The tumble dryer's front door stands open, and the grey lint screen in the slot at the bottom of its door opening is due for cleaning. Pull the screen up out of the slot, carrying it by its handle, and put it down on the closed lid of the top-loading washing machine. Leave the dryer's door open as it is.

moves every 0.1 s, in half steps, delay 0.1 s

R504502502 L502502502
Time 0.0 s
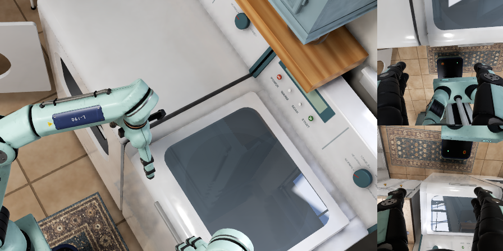C564 R553805293500600500446500584152t500408677i515590678m485590678e499785246 L506824384500600500554500416152t500592677i515409678m485409678e426786368

L493510508498502500500t500496500i500504500m500504500
L481520517494504502500t500493500i500508500m500508500
L464534529488504499500t500490500i500510500m500510500
R502502502 L451546541484506499500t500489500i500510500m500510500
L441556546480508497500t500490500i500510500m500510500
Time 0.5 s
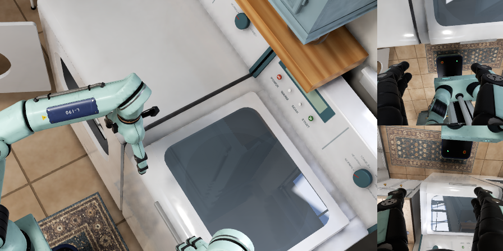C564 R553805293500600500446500584152t500408677i515590678m485590678e499785246 L500829388500600494552495414142t500583677i515419678m485419678e422786370

L432564549478510492500t500492500i500511500m500511500
L430568551479508490500t500494500i500511500m500511500
L428572551479508486500t500495500i500511500m500511500
L432574551481506485500t500494500i500504500m500504500
L434576551483504483500t500493500i500504500m500504500
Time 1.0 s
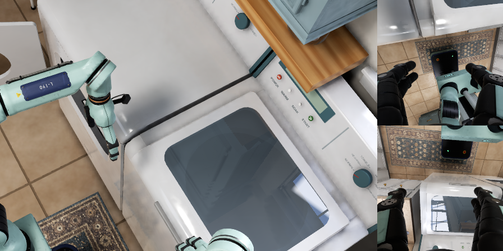C564 R553805293500600500446500584152t500408677i515590678m485590678e499785246 L482846400508597475543474413114t500572677i515435678m485435678e404785374

L436580550485504481500t500492500i500503500m500503500
L438584550487502479500t500499500i500505500m500505500
L440586550490500477500t500503500i500501500m500501500
L444586548494500475500t500501500i500501500m500501500
L446588548496500476500t500498500i500501500m500501500
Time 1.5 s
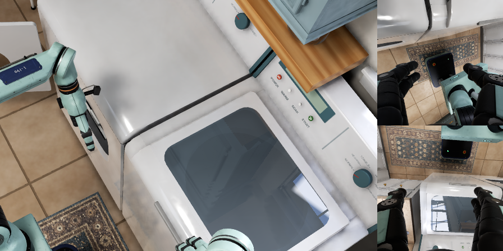C564 R553805293500600500446500584152t500408677i515590678m485590678e499785246 L466867412525590463534456417107t500568677i515438678m485438678e393786375

L451590547498498476500t500489500i500507500m500507500
L455594547502496476500t500497500i500499500m500499500
L457594547504494476500i500498500m500498500
L459596547506494476500
L461596547508494476500
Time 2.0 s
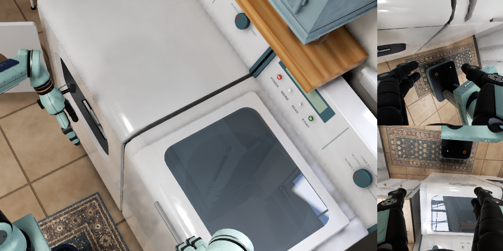C564 R553805293500600500446500584152t500408677i515590678m485590678e499785246 L453891424545581463525449418101t500563677i515439678m485439678e394789380

L463598545512494477500
L467600546514492477500
L469600546514490479500
L471600546515490481500
L475602544517490481500
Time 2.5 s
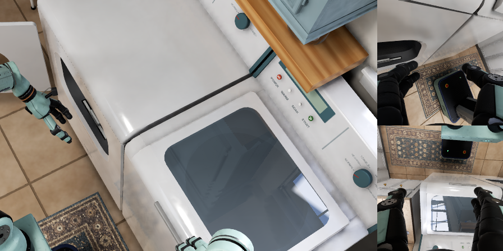C564 R553805293500600500446500584152t500408677i515590678m485590678e499785246 L444919438565572476519453414103t500563677i515438678m485438678e401800400

L477602542519490483500
L479602543521488483500
L483602543521488485500
L485604543523488488500
L487604543523488488500
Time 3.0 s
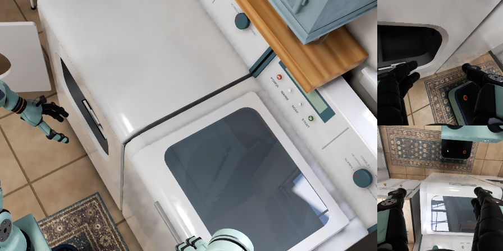C564 R553805293500600500446500584152t500408677i515590678m485590678e499785246 L438945450576565494522466408103t500564677i515438678m485438678e399820419

L489602543525486490500e474590554
L491602543525484492500
L493604542525484494500
L495604542527486494500
L497604542526484496500
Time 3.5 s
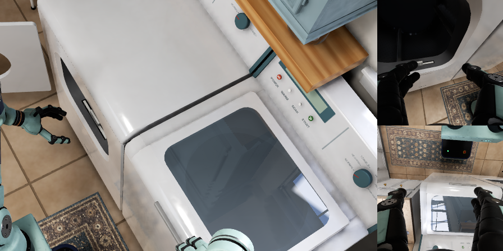C564 R553805293500600500446500584152t500408677i515590678m485590678e499785246 L434969460580558514530483406103t500564677i515438678m485438678e394841430

L499602542526484498500
L501598540524484500500
L503592538524484502500
L506580534520486503500
L506566530518488503500
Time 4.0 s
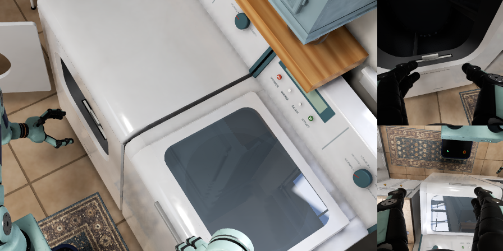C564 R553805294500600500446500584152t500408677i515590678m485590678e499785246 L433995471577552537541503409103t500564677i515438678m485438678e388868436

L506554525514490503500
L507544519510492503500
L509526513506494500500
L506512506
hold
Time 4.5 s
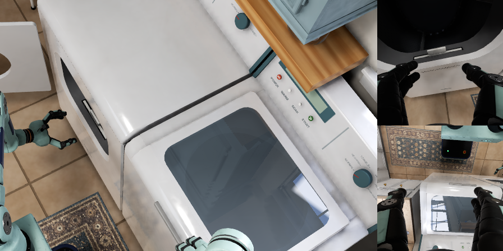C564 R553805294500600500446500584152t500408677i515590678m485590678e499785246 L434999476573550546547512413103t500564677i515438678m485438678e388883437

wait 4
L502504502
hold
hold
L506504502t500499500
L517504511t500496500i500503500m500503500
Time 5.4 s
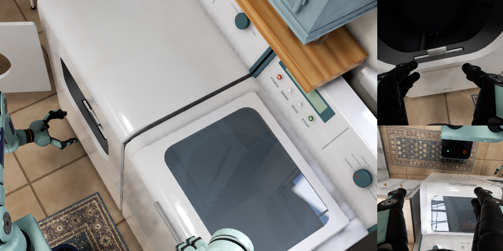C564 R553805293500600500446500584152t500408677i515590678m485590678e499785246 L434999476573550547547512413103t500564677i515438678m485438678e389883437

L532506522
L550508532500500502500t500499500i500501500m500501500
L561512540
L569516545t500495500i500505500m500505500
L567518547t500501500i500501500m500501500
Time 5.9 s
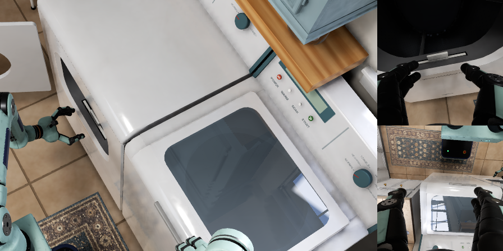C564 R553805293500600500446500584152t500408677i515590678m485590678e499785246 L443999482573550546547512413098t500561677i515440678m485440678e396885438

L561522542t500500499
L556524536502500502500i500499500m500499500
L544526529
L532524524
L521522516
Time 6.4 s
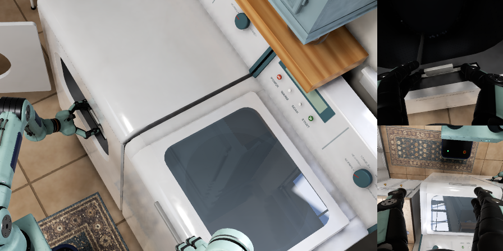C564 R553805293500600500446500584152t500408677i515590678m485590678e499785246 L459999493573550546547513412096t500560676i515442678m485442678e407894437

L515518509
L508512503500498500500
hold
hold
hold
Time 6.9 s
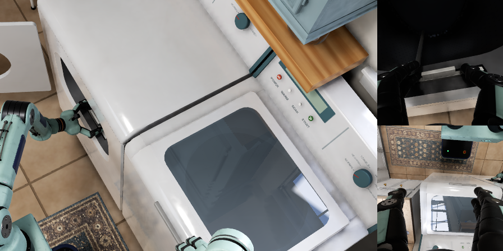C564 R553805293500600500446500584152t500408677i515590678m485590678e499785246 L462999495573550547547513413096t500560676i515442678m485442678e408896437

hold
hold
L500504502
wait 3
Lt500496501i500503500m500503500
Lt500492501i500506500m500506500
Lt500489501i500510500m500510500
Lt500490500i500511500m500511500
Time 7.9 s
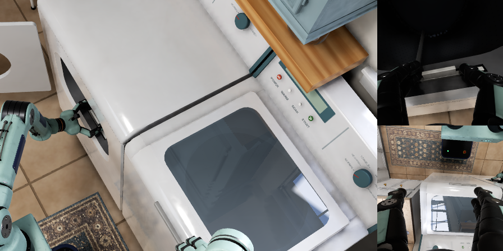C564 R553805293500600500446500584152t500408677i515590678m485590678e499785246 L462999495573550547547513413088t500556677i515445678m485445678e408897437

Lt500492500i500512500m500512500
Lt500492500i500511500m500498500
Lt500494499i500503499m500505499
Lt500486497i500506498m500511498
Lt500482496i500509498m500521497
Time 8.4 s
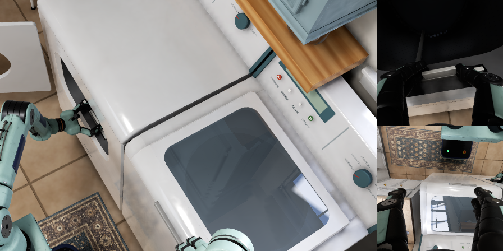C564 R553805293500600500446500584152t500408677i515590678m485590678e499785246 L462999495573550547547513413070t500547677i515459678m485449678e408897437

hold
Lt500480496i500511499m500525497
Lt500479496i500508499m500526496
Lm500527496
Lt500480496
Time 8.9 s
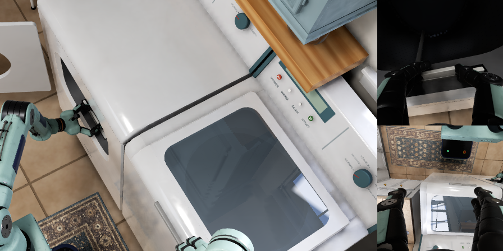C564 R553805293500600500446500584152t500408677i515590678m485590678e499785246 L462999495573550547547513413061t500544676i515471676m485449678e408897437

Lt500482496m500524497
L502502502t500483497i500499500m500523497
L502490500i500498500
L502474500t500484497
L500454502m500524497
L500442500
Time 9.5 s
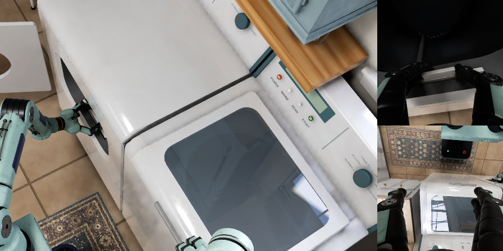C564 R553805294500600500446500584152t500408677i515590678m485590678e499785246 L462999495573550547548513413061t500544676i515471676m485449678e408893437

L502428502
L502422502t500483497m500525497
L502420502
L502424500
L502432500
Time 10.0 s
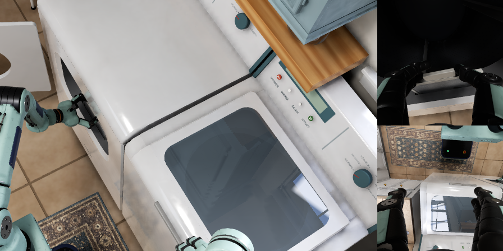C564 R553805293500600500446500584152t500408677i515590678m485590678e499785246 L462991495572550547548513413062t500544676i515471676m485449678e408874438

L502444500
L502458502
L502470502
L500484500
hold
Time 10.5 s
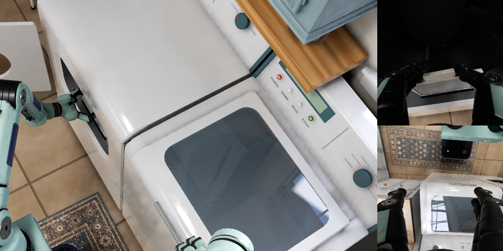C564 R553805293500600500446500584152t500408677i515590678m485590678e499785246 L462978495573550547548513413061t500544676i515471676m485448678e407860436

hold
L502504502
hold
L492502493
L477498482
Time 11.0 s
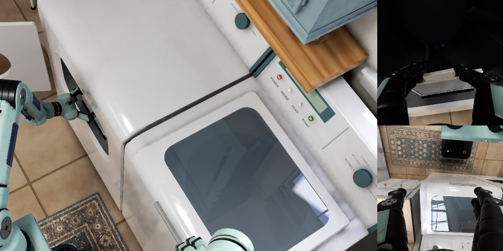C564 R553805293500600500446500584152t500408677i515590678m485590678e499785246 L462978495573550547547513413061t500544676i515471676m485448678e407859436

L460488467500502500500
L449474454
L448456444500504500500
L452440436500504498500
L463426433500506498500
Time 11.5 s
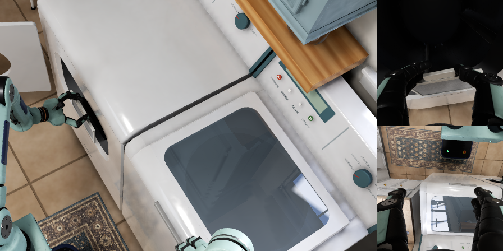C564 R553805294500600500446500584152t500408677i515590678m485590678e499785246 L450970483573550546546513412061t500544676i515471676m485448678e400851434

L471418434500508498500
L479412436500508498500
L484408441500508496500
L488406443500510496500
L492404443500510498500
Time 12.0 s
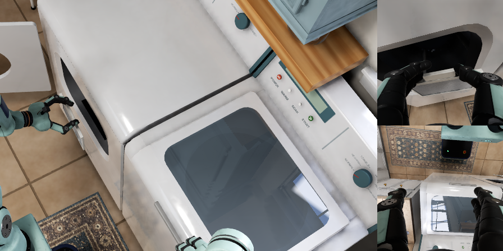C564 R553805293500600500446500584152t500408677i515590678m485590678e499785246 L442947466576548543542513410061t500544676i515471676m485448678e392829424

L496404446500510498500
L498402448500510496500
L500402450500510496500
L502400450500510496500
L504400450500512498500
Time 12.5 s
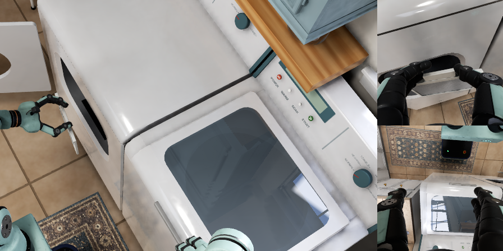C564 R553805294500600500446500584152t500408677i515590678m485590678e499785246 L441921452580547537535513407061t500544676i515471676m485448678e388806405

L503400452502512498500
L503398454502512496500
L505398456500512496500
L507398456500512496500
L509398457500512494500
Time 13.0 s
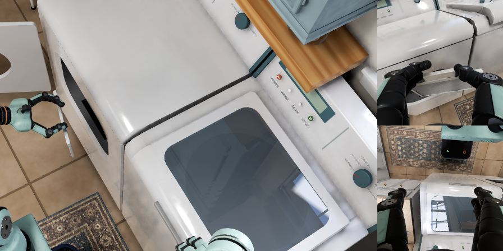C564 R553805293500600500446500584152t500408677i515590678m485590678e499785246 L441894439584544530527513405061t500544676i515471676m485448678e383789377

L511398459500514494500
L513398461500514494500e498478392
L515396461502514494500
L517396459502514494500
L523398460501516492500
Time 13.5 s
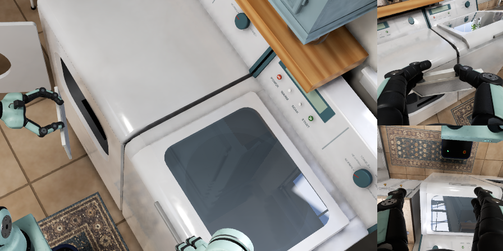C564 R553805294500600500446500584152t500408677i515590678m485590678e499785247 L444866427589540521517513402061t500544676i515471676m485448678e382782349

L527400462501518490500
L535404464501518490500
L545406463501518490500e493502451
L557412464501520488500e494502466
L571422465501520484500
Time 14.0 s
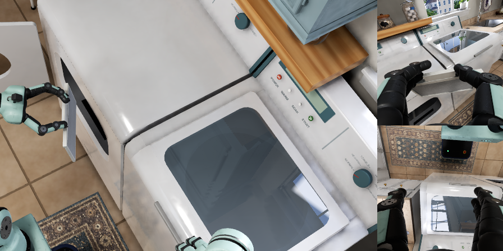C564 R553805293500600500446500584152t500408677i515590678m485590678e499785246 L454838415595532506502513401061t500544676i515471676m485448678e380781331

L583438468501520484500
L594452471499520484500
L604466475499518484500
L610480478499516484500
L612492480499514484500
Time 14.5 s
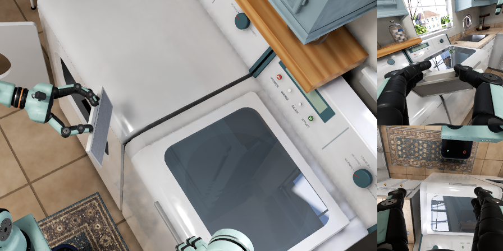C564 R553805293500600500446500584152t500408677i515590678m485590678e499785246 L479825407598519489487514402061t500544676i515471676m485448678e379781339

L612502482499512486500
L613508486499510488500i500501500m500526496
L613514486499510488500
L613518486497510488500
L613522488497508490500
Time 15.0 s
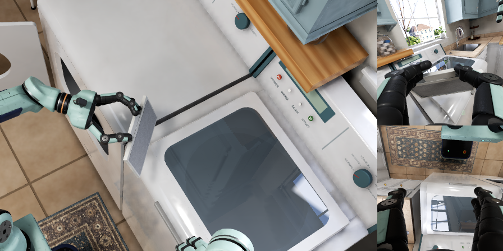C564 R553805293500600500446500584152t500408677i515590678m485590678e499785246 L508826402597508478477514404061t500544676i515472676m485448678e386783362

L613524488499506490500
L613526488499506492500
L613528490497506492500
L613528490497506492500
L611530490499504492500t500484497i500499500e561540573
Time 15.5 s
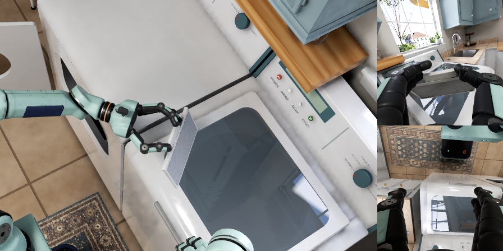C564 R553805293500600500446500584152t500408677i515590678m485590678e499785246 L534831398596500471471514405061t500544676i515472676m485448678e398789382

L611532490498504494500
L611534490498504494500
L611536490498504494500
L611538490498504496500
L609540490498504498500
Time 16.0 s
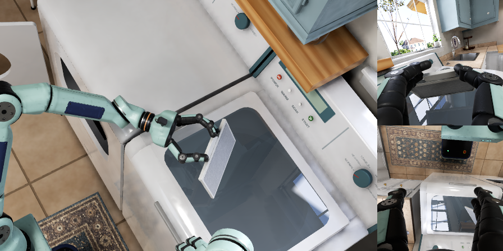C564 R553805293500600500446500584152t500408677i515590678m485590678e499785246 L566839394593494465466514407061t500544676i515471676m485448678e424807404

L601542491
L589546494500502500500
L558552500504500506500
L520562505507500515500
L491564509509498521500
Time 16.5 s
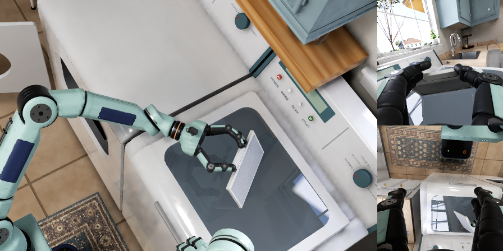C564 R553805293500600500446500584152t500408677i515590678m485590678e499785246 L584851392593498462463515408062t500544676i515471676m485448678e441818408

L481560513508498525500
L481552513508500525500
L481548511510500525500
L481542511510500525500
L481538509508500525500
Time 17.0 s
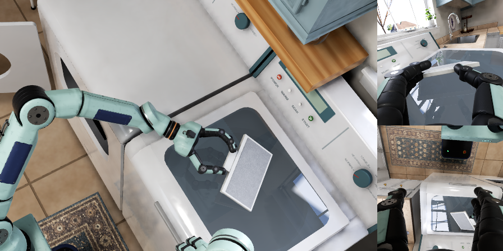C564 R553805294500600500446500584152t500408677i515590678m485590678e499785246 L579863394591518463461515409061t500544676i515471676m485448678e439814405

L483538511508500525500
L485538509510500525500
L489534507510500525500
L492530505509500521500
L496528506507498517500
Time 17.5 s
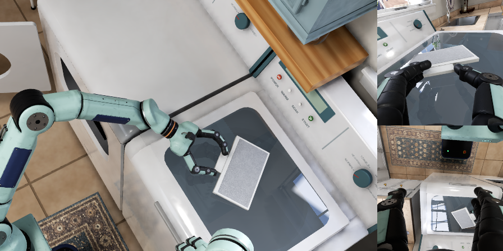C564 R553805293500600500446500584152t500408677i515590678m485590678e499785246 L574872396585539466458513410061t500544676i515471676m485448678e439808399

L498524504505498512500
L500516502503500508500
hold
hold
L502504500500500502500
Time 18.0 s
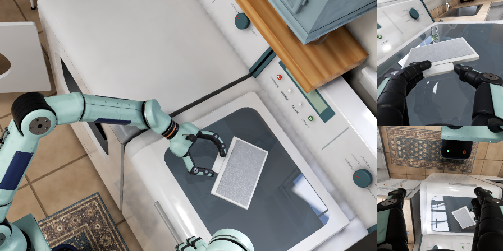C564 R553805293500600500446500584152t500408677i515590678m485590678e499785246 L573876396582546467457513411061t500544676i515471676m485448678e441807396

hold
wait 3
L504504502
hold
L504504500
L504502500
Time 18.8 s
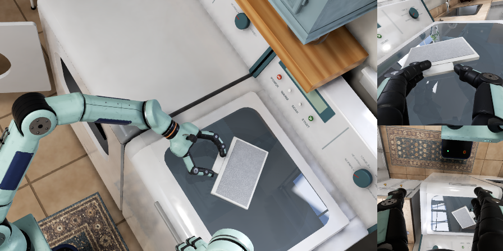C564 R553805293500600500446500584152t500408677i515590678m485590678e499785246 L573876396582547467457513411061t500544676i515471676m485448678e442807396

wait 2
Lt500488498m500520497
Lt500496500m500507500
Lt500501500m500499500
Li500499500
Lt500501500i500498500
Lm500499500
Lt500503500i500496500m500498500
Lt500507500i500490501m500493500
Lt500511500i500482502m500490500
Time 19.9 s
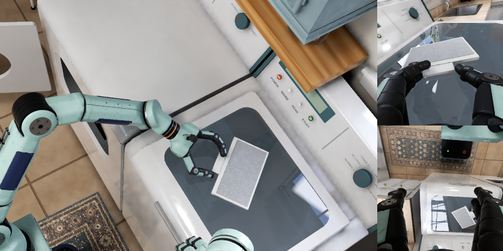C564 R553805293500600500446500584152t500408677i515590678m485590678e499785246 L573876396582547467457513411067t500546677i515469676m485446678e442807396

Lt500511500i500477502m500489500
Lt500508500i500481501
Lm500497499
L502500502
L496488504m500502500
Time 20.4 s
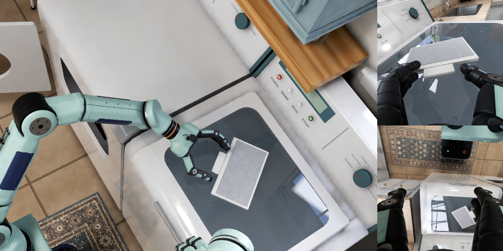C564 R553805293500600500446500584152t500408677i515590678m485590678e499785246 L573876396582547467457513411098t500559677i515443678m485434678e442807396

L489472507i500499500m500502500
L479454511m500503500
L471442514m500503500
L461436517i500499500m500503500
L456432521m500503500
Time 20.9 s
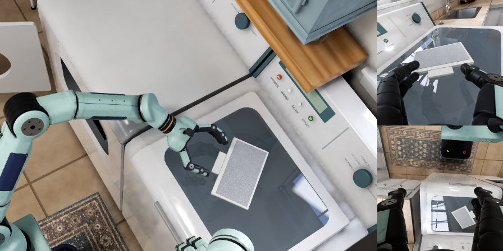C564 R553805293500600500446500584152t500408677i515590678m485590678e499785246 L568865398582547468457513411097t500560677i515442678m485437678e434800392

L454436521498500502500m500503500
L457444519m500503500
L463454517
L469462516
L475472514
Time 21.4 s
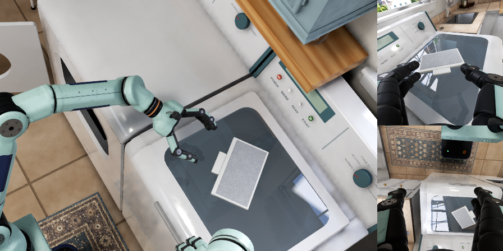C564 R553805293500600500446500584152t500408677i515590678m485590678e499785246 L557850403582547468458512410096t500560677i515442678m485441678e425795388

L481480511
L491490507
hold
hold
L502504500
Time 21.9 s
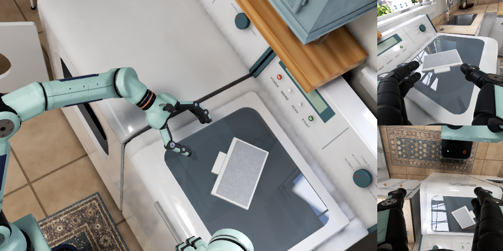C564 R553805293500600500446500584152t500408677i515590678m485590678e499785246 L552845405582547467457512410096t500560677i515442678m485441678e421794387

L502502500
hold
L502502502
hold
hold
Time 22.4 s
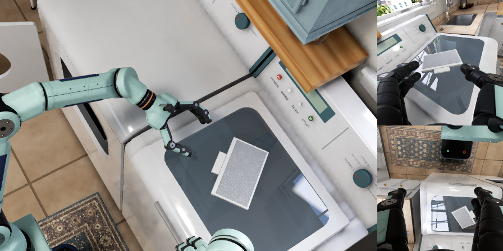C564 R553805293500600500446500584152t500408677i515590678m485590678e499785246 L552845405582547467457512410096t500560677i515442678m485441678e421794387

hold
hold
hold
hold
hold
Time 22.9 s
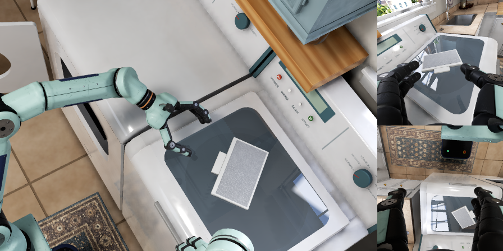C564 R553805293500600500446500584152t500408677i515590678m485590678e499785246 L552845405582547467457512410096t500560677i515442678m485441678e421794387

done
